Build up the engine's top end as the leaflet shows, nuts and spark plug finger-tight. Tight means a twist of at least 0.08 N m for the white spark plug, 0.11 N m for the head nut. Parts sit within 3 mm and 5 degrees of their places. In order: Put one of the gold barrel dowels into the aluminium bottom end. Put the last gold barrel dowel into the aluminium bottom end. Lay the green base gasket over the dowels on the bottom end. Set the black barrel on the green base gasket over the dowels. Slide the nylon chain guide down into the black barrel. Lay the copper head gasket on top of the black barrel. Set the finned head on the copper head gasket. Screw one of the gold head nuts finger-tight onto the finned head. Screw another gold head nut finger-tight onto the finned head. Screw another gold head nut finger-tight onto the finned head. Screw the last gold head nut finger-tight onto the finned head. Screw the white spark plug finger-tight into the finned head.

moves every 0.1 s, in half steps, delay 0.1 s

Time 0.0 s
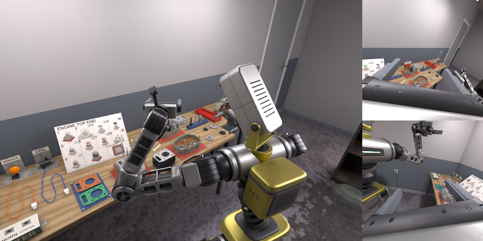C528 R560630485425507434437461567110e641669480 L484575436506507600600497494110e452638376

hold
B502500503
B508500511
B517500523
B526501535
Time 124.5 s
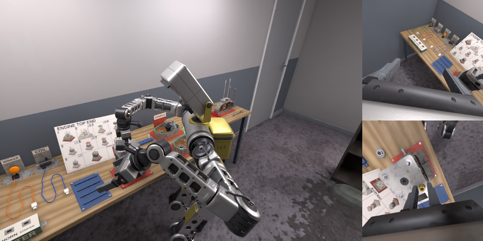C528 R426666473500600500543500410018e445622542 L440618370419558510511499599110e543618337

hold
R500500498500508500500
R500500500500548500500
R500500500500592500500e502490504
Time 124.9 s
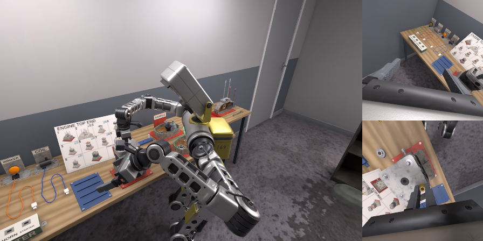C528 R426666473500600500541500409013e445622542 L440618370419558510511499599110e543618337

R500500500500614500500
R500500498500618500500
R500500498500618500500
R500500498500618500500
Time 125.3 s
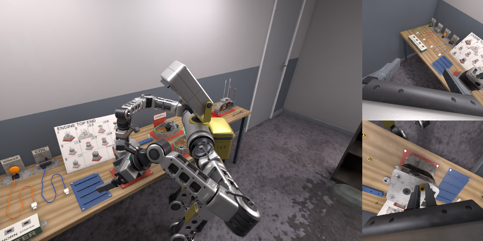C528 R426666473500600500467500405013e446621542 L440618370419558510511499599110e543618337

R500500498500618500500
R500500498500618500500
R500500498500618500500
R500500498500618500500
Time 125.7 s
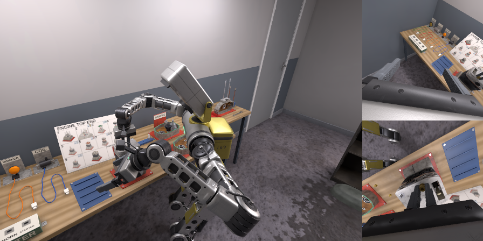C528 R426666474500600500407500464013e446620542 L440618370419558510511500599110e543618337

R500500498500618500500e502486502
R500500496500618500500
R500500496500618500500
R500500496500618500500
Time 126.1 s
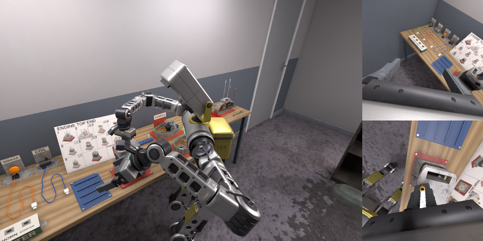C528 R426666474500600500412500548013e446618542 L440618370419557509511499599110e543618337

R500500498500618500500
R498500498500618500500
R498500498500618500500
R498500498500618500500
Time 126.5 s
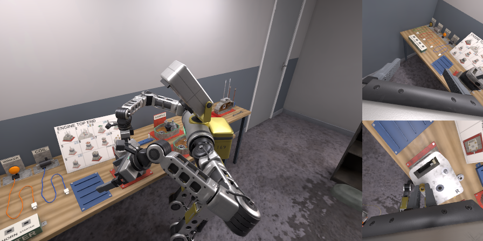C528 R426666473500600500480500598013e446617542 L440618370419558509511499599110e543618337

R498500498500618500500
R498500498500618500500
R498500498500618500500e502484498
R498500498500618500500
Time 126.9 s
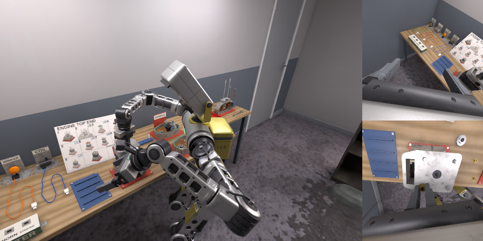C528 R426666473500600500562500578013e446615542 L440618370419558509511499599110e543618337

R498500498500620500500
R498500500500612500500
R500500500500570500500
R500500500500526500500
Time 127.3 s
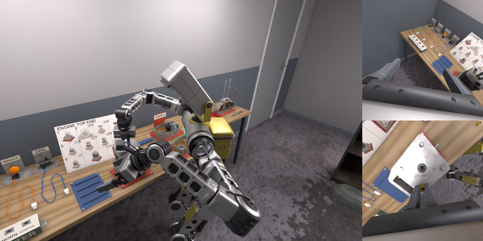C528 R426666473500600500600500504013e447612542 L440618370419558510511499599110e543618337

hold
hold
R500500500500500500510
hold
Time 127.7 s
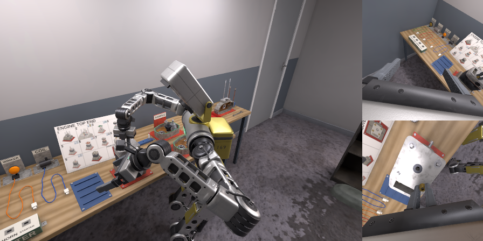C528 R426666473500600500600500493013e447612542 L440618370419558510511499599110e543618337

hold
hold
R500500500500490500500
R500500500500450500500
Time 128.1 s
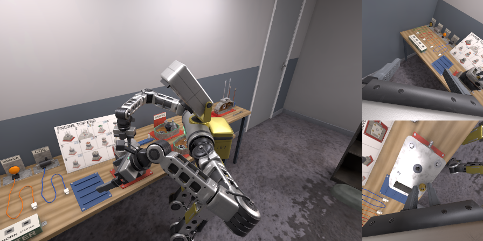C528 R426666473500600500600500493023e447612542 L440618370419558510511499599110e543618337

R500500500500408500500
R500500500500388500500
R500500502500382500500
R500500502500382500500
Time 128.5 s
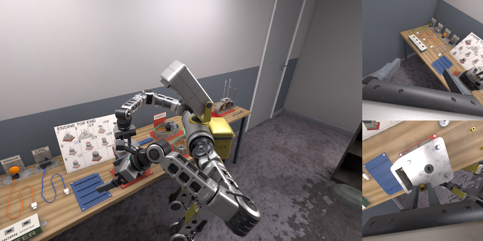C528 R426666473500600500583500556023e447614542 L440618370419558510511499599110e543618337

R500500500500382500500
R500500498500382500500
R500500500500382502500
R500500500500382502500e500500500
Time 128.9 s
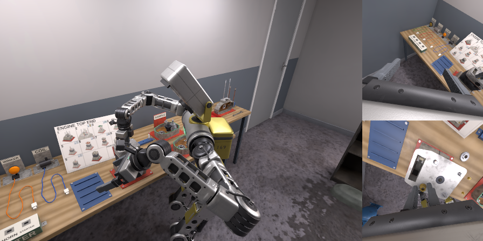C528 R426666473500600500510500600023e446616542 L440618370419558510511499599110e543618337

R500500500500382500500
R500500500500382500500
R500502500500382500500
R500500500500382500500
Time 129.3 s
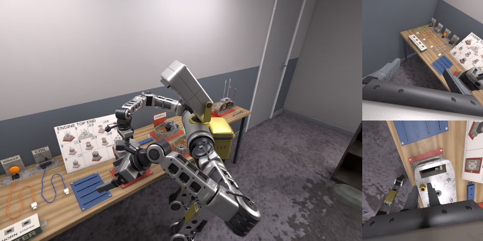C528 R426666473500600500430500572023e446617542 L440618370419558510511499599110e543618337

R500500500500382500500
R500500500500382500500
R500500500500380500500
R500500500500380500500
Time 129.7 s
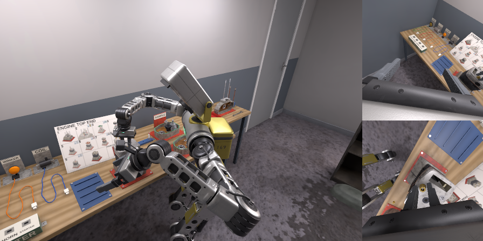C528 R426666473500600500400500493023e446619542 L440618370419558510511499599110e543618337

R500500500500382500500
R500500500500382500500
R500500500500382500500e500502500
R500500500500382500500
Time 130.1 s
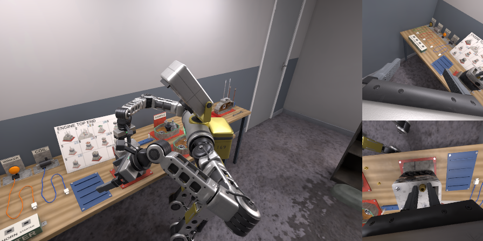C528 R426666473500600500442500419023e446621542 L440618370419558510511499599110e543618337

R500500500500382500500
R500500500500382500500
R500500500500390500500
R500500500500430500500
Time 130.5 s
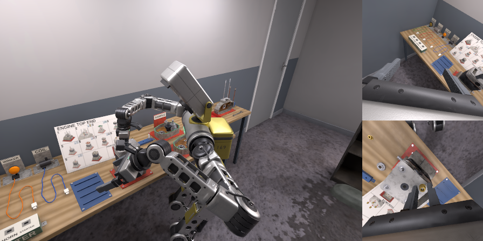C528 R426666473500600500524500403023e446622542 L440618370419558510511499599110e543618337

R500500500500474500500
hold
hold
R500500500500500500477
hold
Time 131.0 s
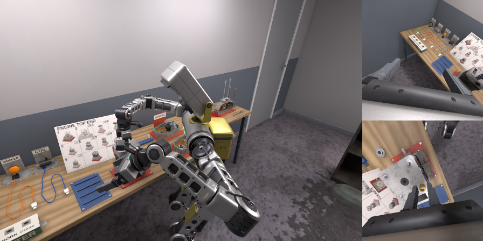C528 R426666473500600500544500410023e445622542 L440618370419558510511499599110e543618337

hold
hold
R500500500500508500500
R500500498500550500500
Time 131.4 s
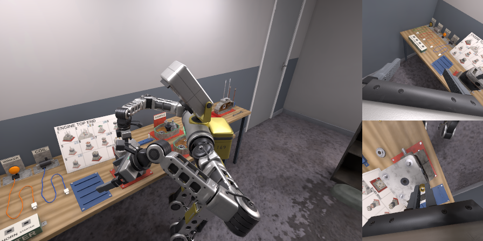C528 R426666473500600500544500410013e446622542 L440618370419558510511499599110e543618337

R500500498500592500500e502490504
R500500498500614500500
R500500498500618500500
R500500498500618500500
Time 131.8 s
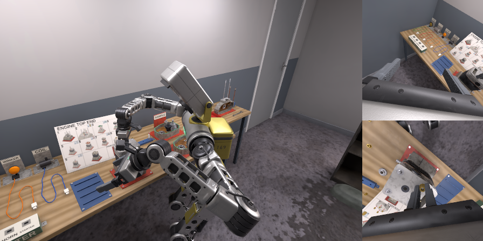C528 R426666473500600500489500401013e446621542 L440618370419558509511500599110e543618337

R500500498500618500500
R500500498500618500500
R500500498498618500500
R500500498498618500500
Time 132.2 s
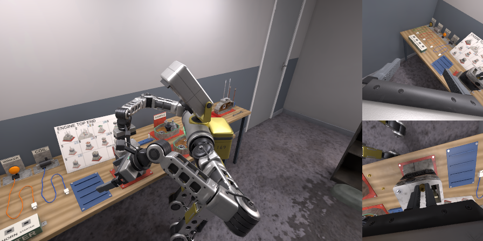C528 R426666473500600500417500444013e446620542 L440618370419558509511500599110e543618337

R500500498500618500500
R500500498500618500500e502486502
R500500498500618500500
R500500498500618500500
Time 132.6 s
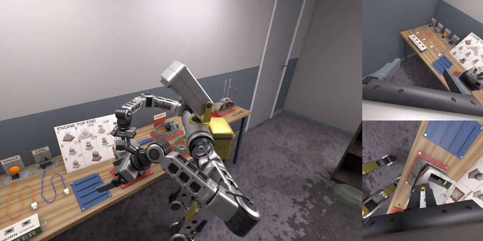C528 R426666473500600500404500528013e446619542 L440618370419558510511499599110e543618337

R500500498500618500500
R500500498500618500500
R500500498500618500500
R498500498500618500500
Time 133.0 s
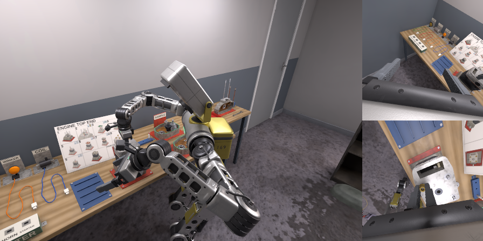C528 R426666473500600500459500591013e446617542 L440618370419558510511500599110e543618337

R498500498500620500500
R500500498500620500500
R500500498500618500500
R500500500500618500500e502486500
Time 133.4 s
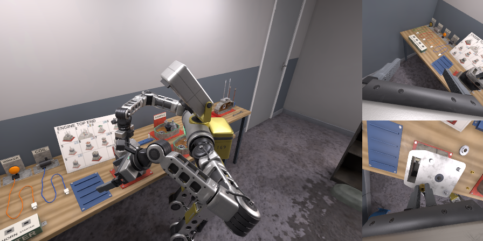C528 R426666473500600500544500590013e446616542 L440618370419558509511500599110e543618337

R500500500500618500500
R500500500500618500500
R500500498500610500500
R500500498500570500500
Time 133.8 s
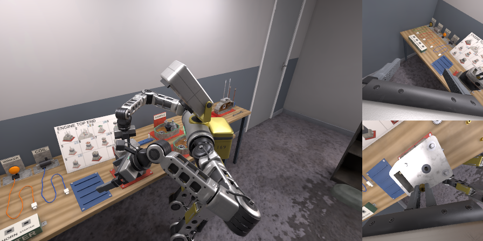C528 R426666473500600500597500524013e447613542 L440618370419558510511499599110e543618337

R500500498500526500500
hold
hold
R500500500498500500510
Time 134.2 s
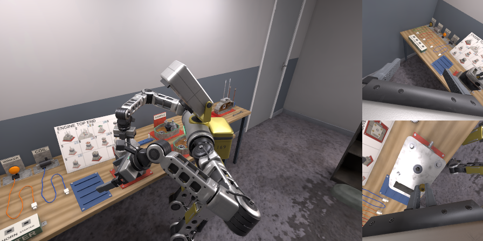C528 R426666473500600500600500493013e447613542 L440618370419558509511500599110e543618337

hold
R500500500
hold
R500500500502490500500
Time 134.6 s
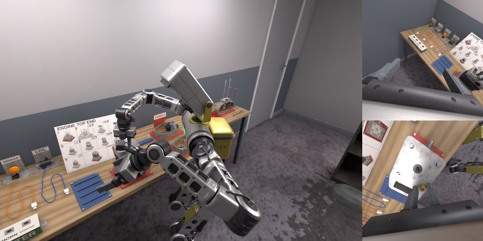C528 R426666473500600499600500493023e447613543 L440618370419558510511499599110e543618337

R500500500502450500500
R500500500500408500500
R500500500500388500500
R500500500500382500500
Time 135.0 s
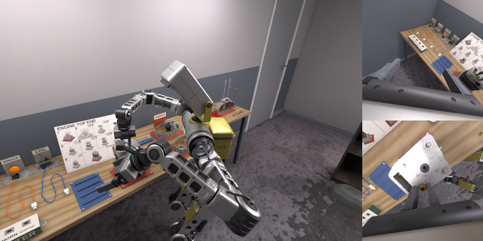C528 R426666473500600500593500537023e447614542 L440618370419558510511499599110e543618337

R500500500500382500500
R500500500500382500500e500504502
R500500500500382502500
R500500500500382502500
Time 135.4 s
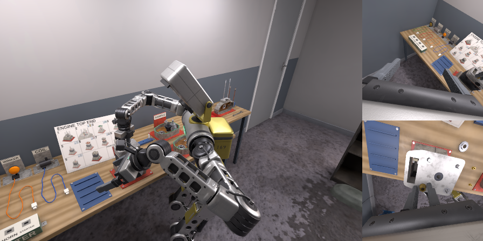C528 R426666473500600500531500595023e446616542 L440618370419558510511499599110e543618337

R500500500500382500500
R500500500500382500500
R500500500500382500500
R500500500500382500500
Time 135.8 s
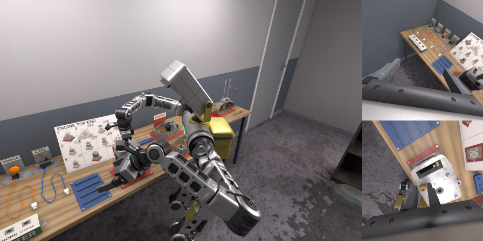C528 R426666473500600500447500585023e446618542 L440618370419558510511499599110e543618337

R498500500500382500500
R500500500500382500500
R500500500500382500500
R500500500500380500500e500502500
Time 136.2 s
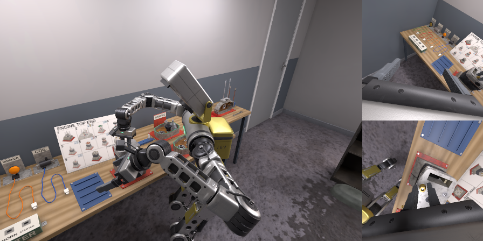C528 R426666473500600500401500514023e446619542 L440618370419558510511499599110e543618337

R500500500500380500500
R500500500500382500500
R500500500500382500500
R500500500500382500500
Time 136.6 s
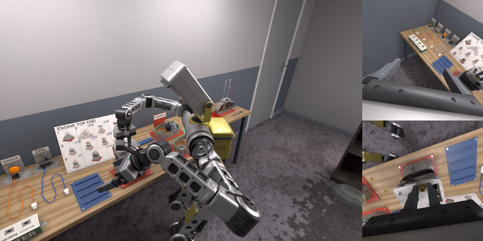C528 R426666473500600500426500433023e446620542 L440618370419558510511499599110e543618337

R500500500500382500500
R500502500500382500500
R500500500500382500500
R500500500500390500500e500500500
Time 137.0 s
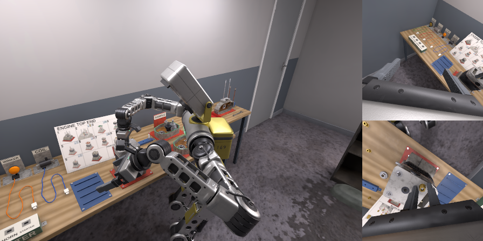C528 R426666473500600500503500400023e445622542 L440618370419558510511499599110e543618337

R500500500500430500500
R500500500500474500500
hold
hold
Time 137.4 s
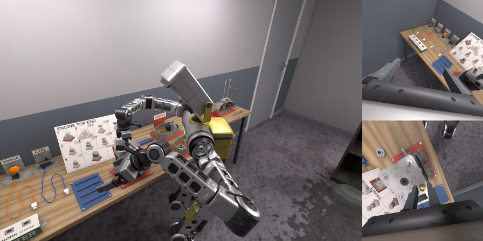C528 R426666473500600500544500410023e445622542 L440618370419558510511499599110e543618337

R500500500500500500477
hold
hold
hold
R500500500500508500500
